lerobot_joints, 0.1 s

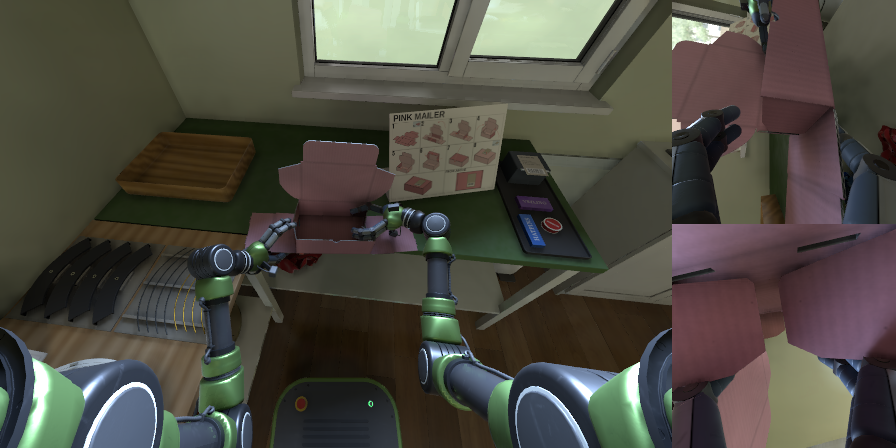R joints 8 11 94 69 -64 -160, 591 -61 77, -3 98 -18, -100 -1 9, 75, tips 0 -46 146, 12 46 147, -12 45 147. L joints 11 -7 127 30 -95 -43, 531 140 73, 72 -66 -22, -18 13 -98, 94, tips 0 55 146, 12 -55 147, -12 -55 147. Torso joints 448. Base. Head 0 52. Camera 105 0 687, 61 0 -79, 0 -100 0
{"right_j1.pos": 7.8, "right_j2.pos": 11.3, "right_j3.pos": 93.9, "right_j4.pos": 69.0, "right_j5.pos": -63.8, "right_j6.pos": -159.6, "right_grip.pos": 59, "right_thumb_x.pos": 0.0, "right_thumb_y.pos": -46.0, "right_thumb_z.pos": 145.7, "right_index_x.pos": 11.5, "right_index_y.pos": 46.4, "right_index_z.pos": 146.5, "right_middle_x.pos": -11.5, "right_middle_y.pos": 45.1, "right_middle_z.pos": 146.6, "left_j1.pos": 10.8, "left_j2.pos": -6.8, "left_j3.pos": 126.7, "left_j4.pos": 30.0, "left_j5.pos": -95.4, "left_j6.pos": -43.1, "left_grip.pos": 74, "left_thumb_x.pos": 0.0, "left_thumb_y.pos": 55.4, "left_thumb_z.pos": 145.8, "left_index_x.pos": 11.5, "left_index_y.pos": -55.2, "left_index_z.pos": 146.6, "left_middle_x.pos": -11.5, "left_middle_y.pos": -55.2, "left_middle_z.pos": 146.6, "t1.pos": 448.1, "forward.pos": 0.0, "left.pos": 0.0, "turn_left.pos": 0.0, "pan.pos": 0.1, "tilt.pos": 52.1}

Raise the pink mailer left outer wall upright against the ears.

{"right_j1.pos": 7.7, "right_j2.pos": 11.0, "right_j3.pos": 92.1, "right_j4.pos": 71.0, "right_j5.pos": -63.0, "right_j6.pos": -161.0, "right_grip.pos": 59, "right_thumb_x.pos": 0.0, "right_thumb_y.pos": -46.2, "right_thumb_z.pos": 145.6, "right_index_x.pos": 11.5, "right_index_y.pos": 46.3, "right_index_z.pos": 146.7, "right_middle_x.pos": -11.5, "right_middle_y.pos": 45.4, "right_middle_z.pos": 146.6, "left_j1.pos": 16.0, "left_j2.pos": -6.9, "left_j3.pos": 127.3, "left_j4.pos": 28.4, "left_j5.pos": -97.2, "left_j6.pos": -44.2, "left_grip.pos": 74, "left_thumb_x.pos": 0.0, "left_thumb_y.pos": 53.9, "left_thumb_z.pos": 146.1, "left_index_x.pos": 11.5, "left_index_y.pos": -55.6, "left_index_z.pos": 146.6, "left_middle_x.pos": -11.5, "left_middle_y.pos": -55.6, "left_middle_z.pos": 146.6, "t1.pos": 447.4, "forward.pos": 0.0, "left.pos": 0.0, "turn_left.pos": 0.0, "pan.pos": 0.1, "tilt.pos": 52.1}
